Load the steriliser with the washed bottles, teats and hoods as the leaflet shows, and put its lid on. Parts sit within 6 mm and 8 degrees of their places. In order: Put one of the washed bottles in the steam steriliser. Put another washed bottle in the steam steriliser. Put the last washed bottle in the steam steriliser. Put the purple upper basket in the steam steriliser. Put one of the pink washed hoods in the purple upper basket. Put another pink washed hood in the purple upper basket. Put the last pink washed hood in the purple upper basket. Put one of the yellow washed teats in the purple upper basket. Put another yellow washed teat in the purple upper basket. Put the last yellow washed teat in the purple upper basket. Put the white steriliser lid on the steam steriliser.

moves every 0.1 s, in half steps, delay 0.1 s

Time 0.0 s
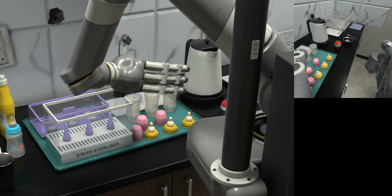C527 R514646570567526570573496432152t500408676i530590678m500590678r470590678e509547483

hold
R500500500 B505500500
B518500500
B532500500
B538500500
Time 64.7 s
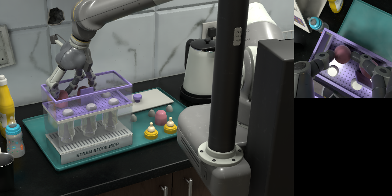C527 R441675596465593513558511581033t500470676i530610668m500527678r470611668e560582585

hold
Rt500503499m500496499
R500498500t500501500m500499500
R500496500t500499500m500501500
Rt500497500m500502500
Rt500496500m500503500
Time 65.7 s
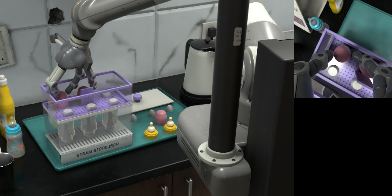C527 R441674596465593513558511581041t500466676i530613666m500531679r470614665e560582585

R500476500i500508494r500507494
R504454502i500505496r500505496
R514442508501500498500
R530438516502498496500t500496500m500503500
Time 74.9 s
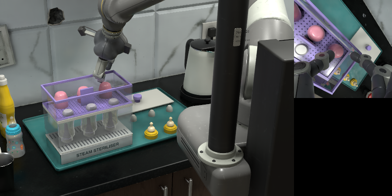C527 R474662613482588543535465587033t500470676i530622660m500526678r470625657e578568579

R566466504487526516500t500504499i500499500m500494498r500497503
R566470504489528517500t500501499i500502498m500498499r500499500
R564472503491528518500t500503499i500501499m500496499r500498502e575482470
R564474503491528518500i500501499r500496503e578488469
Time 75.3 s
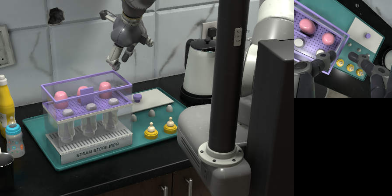C527 R488654613480589540556477580025t500473675i530619662m500521677r470623659e593561573

R566474504491528518500i500499501r500492506e573488464
R564478503492526519500t500500501i500505496m500503501r500502498
R561494501495526518500i500505496r500506495
R556516501496526516500i500505496
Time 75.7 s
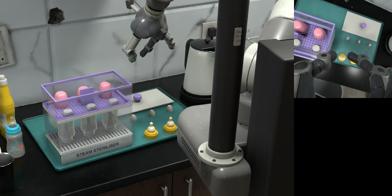C527 R501650614476589539572489569022t500474675i530619662m500520677r470618662e609558565

R542552502496518512500i500504496e536522496
R526586502498512508500e520544522
R512602502500506504500i500503497e505552537
R507602499501504503500i500505496e501558541
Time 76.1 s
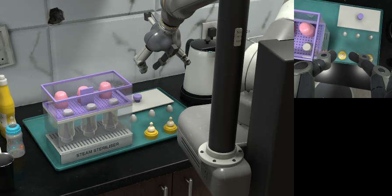C527 R511663614473587541582499557025t500474676i530621660m500523678r470624657e617562563

R505600498e498566542
R505602498500502500500i500502498e498572542
R503600499e497576539
R501592498e500578534
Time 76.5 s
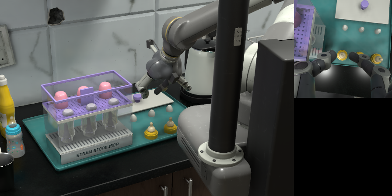C527 R512683614473587541583500555025t500474676i530625657m500523678r470624657e617577573

R501570498502500501500e497560523
R500548500e494540515
R500526500e498524508
hold
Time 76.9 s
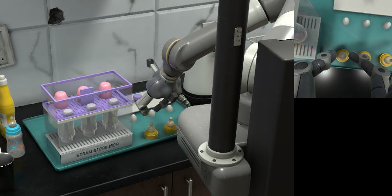C527 R512700614472587542583500555025t500474676i530625657m500523678r470624657e616590578

hold
hold
R500516500
R500532500
R500540500e497538510
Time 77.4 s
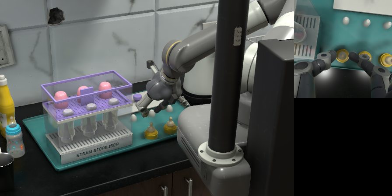C527 R512701614472587542583500555025t500474676i530625657m500523678r470624657e616592579

R500540500t500504500m500497500e500540509
R500538500t500505500m500496500e501536507
R500532500t500505500m500496500e497532505
R498518499t500505500m500496500
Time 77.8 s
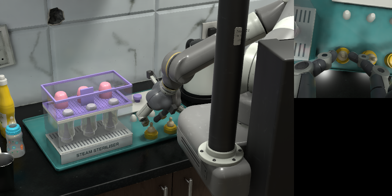C527 R512709614473587542583500555023t500476676i530625657m500521678r470624657e616600581

R500504500500502500500t500505500m500496500
Rt500505500m500496500
Rt500505500m500496500
Rt500505500m500496500
